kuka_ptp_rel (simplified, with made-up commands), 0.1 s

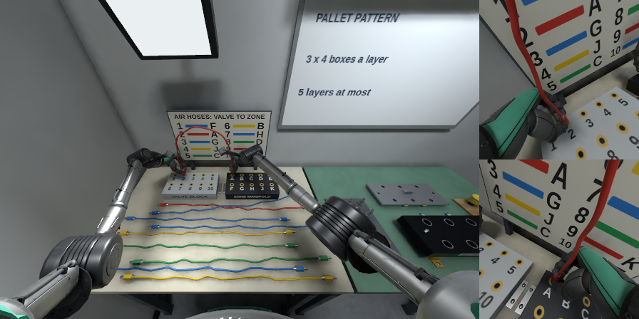R joints 50 0 -45 48 26 -48 35, 635 33 77, -2 27 -96, 100 8 0, 7, tips 14 35 124, 24 58 125, 6 56 125, -11 43 56, -22 42 51. L joints 35 16 0 58 39 -57 -15, 636 275 78, 5 -29 -96, -99 8 -8, 7, tips 16 -33 124, 24 -58 125, 6 -53 125, -10 -43 56, -22 -42 51. Torso joints 398. Base. Head 0 40. Camera 90 0 616, 76 0 -65, 0 -100 0

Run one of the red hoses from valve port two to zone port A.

R: PTP_REL {A1 0.12, A2 -0.22, A3 0.00, A4 -0.56, A5 0.04, A6 0.30, A7 -0.14}
R: GRIP(0.0)
L: PTP_REL {A1 0.18, A2 -0.02, A3 -0.02, A4 -0.32, A5 0.02, A6 0.09, A7 -0.11}
L: GRIP(0.0)
